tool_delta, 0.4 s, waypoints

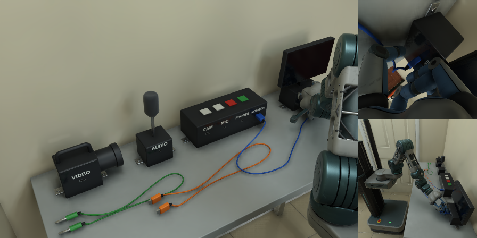R 462 722 1085, 18 43 89, 8 -90 42, 28, tips 0 -44 160, -15 0 130, 0 3 152, 22 0 97. Base. Camera 785, -1 60 80, 100 2 0

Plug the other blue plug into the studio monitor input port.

R508496485500500500497t500500500i498500498m500497498r501500502 B500500500
